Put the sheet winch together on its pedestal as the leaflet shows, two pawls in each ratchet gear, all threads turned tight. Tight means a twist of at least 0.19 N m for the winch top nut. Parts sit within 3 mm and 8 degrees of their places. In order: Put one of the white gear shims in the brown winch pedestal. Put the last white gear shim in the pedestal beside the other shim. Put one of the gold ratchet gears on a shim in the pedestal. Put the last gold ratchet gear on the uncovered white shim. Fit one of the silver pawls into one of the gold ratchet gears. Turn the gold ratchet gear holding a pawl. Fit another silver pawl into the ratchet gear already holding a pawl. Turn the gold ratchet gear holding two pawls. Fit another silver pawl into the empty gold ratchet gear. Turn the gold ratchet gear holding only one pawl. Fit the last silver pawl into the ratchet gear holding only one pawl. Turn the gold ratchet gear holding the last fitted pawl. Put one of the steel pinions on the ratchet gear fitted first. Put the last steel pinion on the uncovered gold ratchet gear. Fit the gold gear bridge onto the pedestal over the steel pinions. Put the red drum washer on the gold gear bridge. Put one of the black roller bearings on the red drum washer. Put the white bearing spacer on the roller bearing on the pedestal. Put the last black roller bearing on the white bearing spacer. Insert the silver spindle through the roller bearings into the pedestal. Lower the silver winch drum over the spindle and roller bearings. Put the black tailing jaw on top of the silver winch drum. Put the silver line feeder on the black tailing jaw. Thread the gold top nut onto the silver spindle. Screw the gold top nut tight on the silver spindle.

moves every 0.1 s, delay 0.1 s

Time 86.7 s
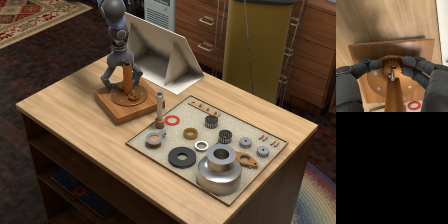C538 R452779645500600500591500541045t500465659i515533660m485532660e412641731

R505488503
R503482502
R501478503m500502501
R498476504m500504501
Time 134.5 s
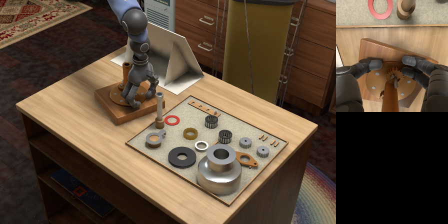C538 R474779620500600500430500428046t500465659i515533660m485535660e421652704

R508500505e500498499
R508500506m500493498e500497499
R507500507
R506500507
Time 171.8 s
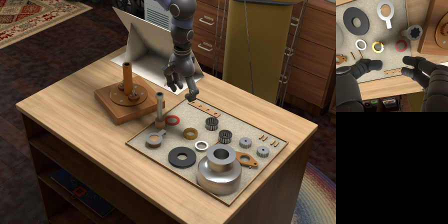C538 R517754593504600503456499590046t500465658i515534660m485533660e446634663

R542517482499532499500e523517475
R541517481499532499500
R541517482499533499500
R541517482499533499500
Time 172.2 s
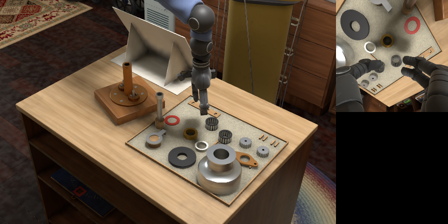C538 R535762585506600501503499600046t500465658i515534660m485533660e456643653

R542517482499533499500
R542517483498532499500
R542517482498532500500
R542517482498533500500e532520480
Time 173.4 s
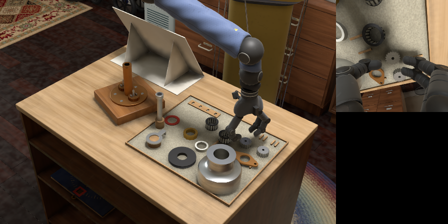C538 R572780567505600492588500547046t500465658i515534660m485534660e485664635

hold
hold
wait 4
R501504501
R501509501
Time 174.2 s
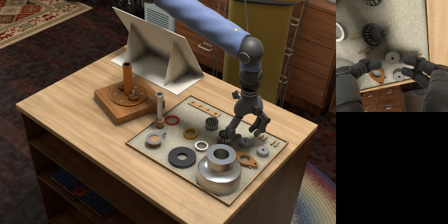C538 R572780567505600492588500548046t500465658i515534660m485534660e485665636

R501515501
R501519500
R501518500
R501514501
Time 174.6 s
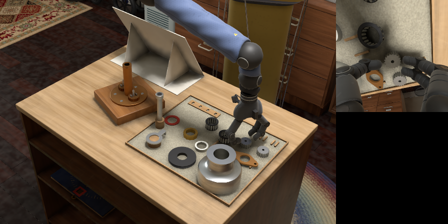C538 R572787567505600492588499548046t500465658i515534660m485534660e486669636

R501509502
R501505501
hold
hold
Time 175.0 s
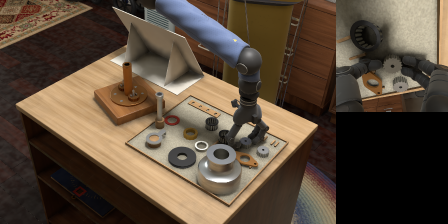C538 R572790567505600492588500548046t500465658i515534660m485534660e487670636

hold
Rt500507500i500492500m500492500
Rt500511500i500488500m500488500
Rt500512500i500488500m500488500
Rt500500499i500501499m500502499
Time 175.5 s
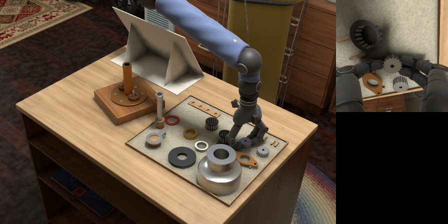C538 R572790567505600492588500548033t500471659i515528661m485526661e487670636

Rt500502497i500499497m500501498
Rt500506496i500496496m500497497
Rt500508496i500493497m500495497
R501500501t500509497i500491498m500493498
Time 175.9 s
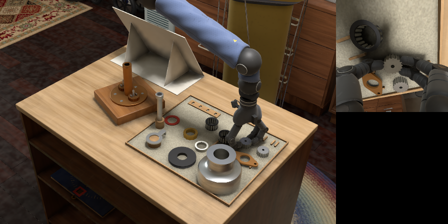C538 R572790567505600492588500548034t500472657i515529659m485527659e487670636

Rm500493498
Ri500491497
hold
R501499501
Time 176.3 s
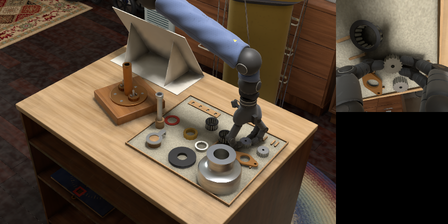C538 R572790567505600492588500548033t500472658i515528660m485527659e487670636

R501498501t500505499i500494498m500496499
R500491501
R499482502e496487499
R495472505t500506497i500493497m500495498e490481501
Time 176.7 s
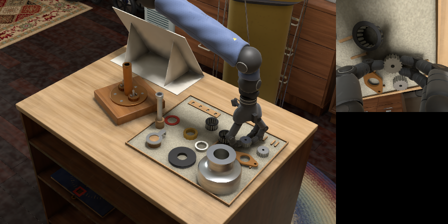C538 R571786568505600492588500548033t500471658i515528660m485527660e485668636

R489464511t500507497e481478506
R481463518t500508497i500492497m500494498e474479511
R472470525t500509497i500491497e465479518
R466477530e464470519
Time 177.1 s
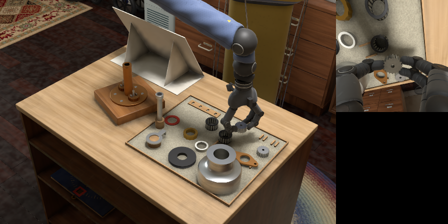C538 R563772575505599491588500548033t500472658i515528660m485527660e474659641

R463483533i500491496m500493497e462472523
R461485534t500508497e459480529
R460487535e460488532
R460485534e461489534
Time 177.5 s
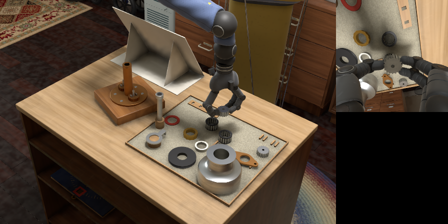C538 R546765589505599491588500548033t500472658i515528660m485527660e456649653

R461485534e462488536
R460485534e464490538
R460484532e466489539
R460484532e466487542
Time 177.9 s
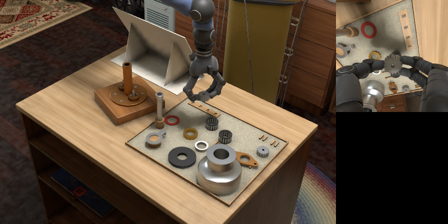C538 R529758603505599491588500548033t500472658i515528660m485527660e440644670

R460484532
R460482531
R459482530501499500500
R459481529
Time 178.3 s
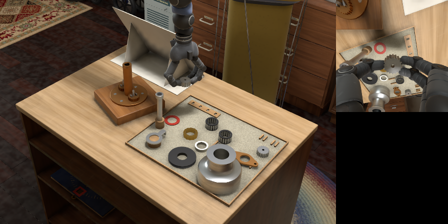C538 R511751616505599491588500548033t500472658i515528660m485527660e427640690

R459481529e475489551
R459480528e479488550
R459479527e481491551
R458478525e483492552
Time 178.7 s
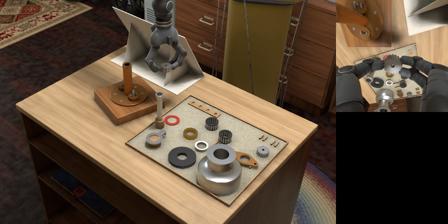C538 R493742628505599491587500549033t500472658i515528660m485527660e417636712

R458478524e486493550
R457478522
R455481520501499501500
R454489517
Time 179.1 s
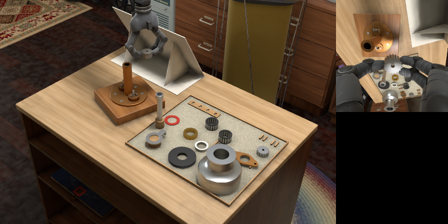C538 R474733638505599492587500549033t500472658i515528660m485527660e411634734

R454496513
R459510509
R469526505
R481540501
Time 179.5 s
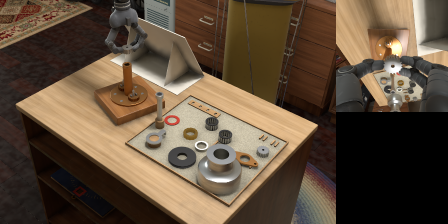C538 R456737642505600492587499550033t500472658i515528660m485527660e410637745

R491548500e499508500
R498550501
R501547501499499500500
R501538502
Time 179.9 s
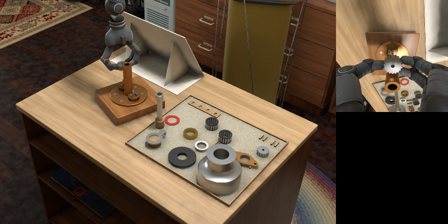C538 R453758642505600493587499550033t500472658i515528660m485527660e410641743

R502525501
R502513500
hold
hold
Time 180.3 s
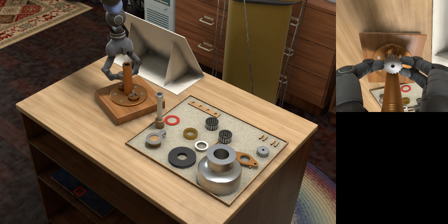C538 R453766642505600492586499550033t500472658i515528660m485527660e410643742

hold
hold
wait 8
R502503500
R502507500
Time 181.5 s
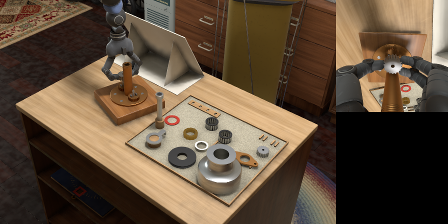C538 R453766642505600492586499550033t500472658i515528660m485527660e410643742

R501509500
R501509501
R501507501
R501504501
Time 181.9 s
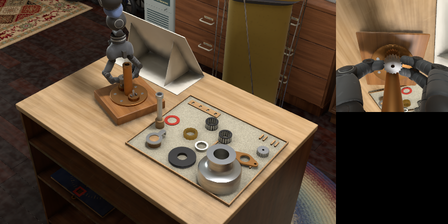C538 R453770641505600492586499550033t500472658i515528660m485527660e411645740

R501502501
hold
R502502501
R501502500
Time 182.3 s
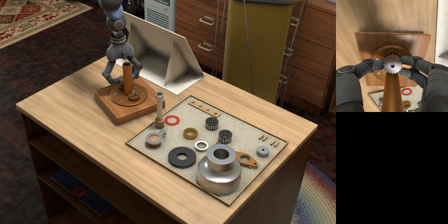C538 R453771641505600492586499550033t500472658i515528660m485527660e411645740

R501501500
hold
hold
R502502501499500500500
R502505501
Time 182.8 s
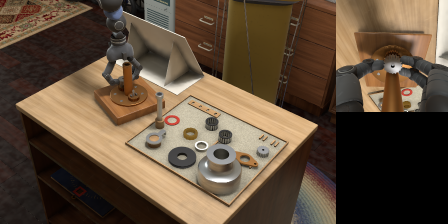C538 R453771641506599491586500550033t500472658i515528660m485527660e411645741

R501507501499500500500
R501508500
R501506500
R502503501
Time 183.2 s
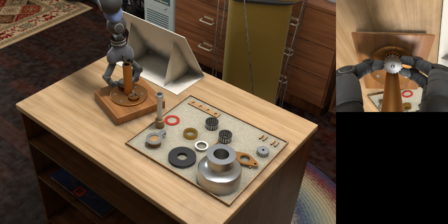C538 R453775641506599491586500550033t500472658i515528660m485527660e411646740

R502501501
hold
hold
Rt500504499i500495498m500497499
Rt500501500i500499500m500499500
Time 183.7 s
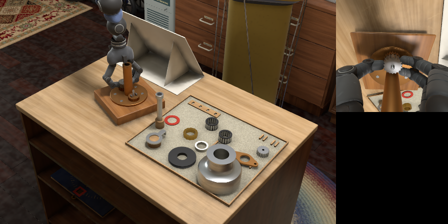C538 R453775641506599491586500550033t500472658i515528660m485527659e411646740

Rt500499500i500502500m500502500
Rt500497500i500503500m500503500
Rt500496500i500504500m500504500
Rt500495501i500505500m500505500
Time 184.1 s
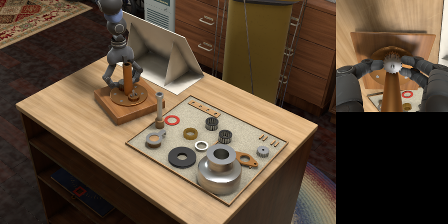C538 R453775641506599491586500550039t500469659i515531660m485530660e411646740

Rt500496500i500503500
Rm500503500
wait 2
R501499500
R501497500
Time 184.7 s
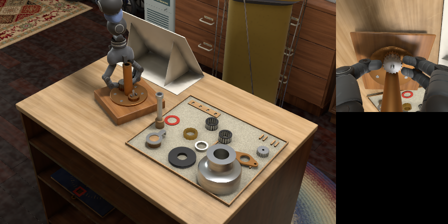C538 R453775641506599491586500550046t500465659i515534660m485534660e411646740

R501489501
R501477501
R502465500500501500500
R503454499
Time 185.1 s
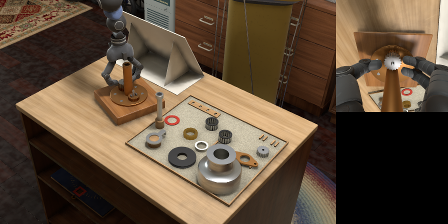C538 R453768641506599490587500550047t500465659i515534660m485534660e410644743

R505449499500502500500
R509447497500504500500
R517453494501507500500e500486494
R529462490501512500500
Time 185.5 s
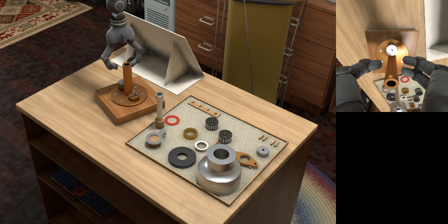C538 R456746640505599489589500546047t500465659i515534660m485534660e410639745

R540475485501517500500
R547489482501521500500
R551501481501524500500e510489450
R553509480500524500500e514480443
